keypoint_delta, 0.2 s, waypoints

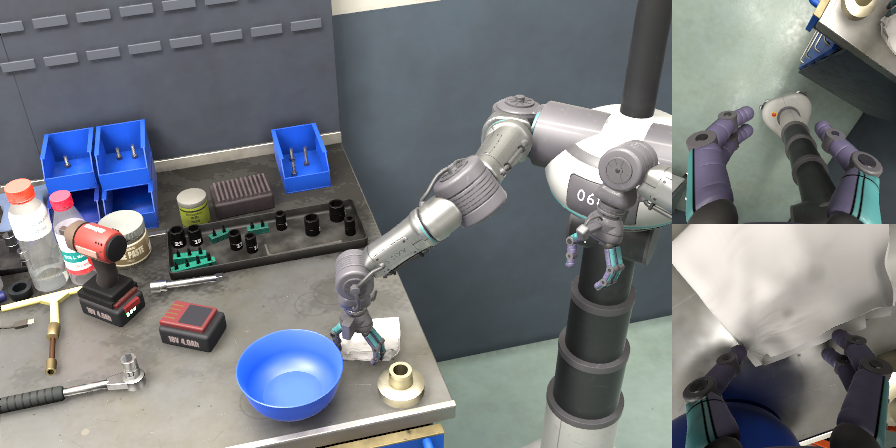R -29 972 971, -3 100 1, 91 3 -40, 59, tips 0 -34 96, 8 40 96, -8 33 97. L 313 753 891, -23 97 -12, -59 -5 80, 45, tips 0 29 96, 8 -27 97, -8 -28 97. Camera 985, -4 58 81, 100 7 0

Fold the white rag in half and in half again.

R503501499489497505498502503t500497500i500499500m500503500 L500500500497500503502500496t500500500i500500500m500500500
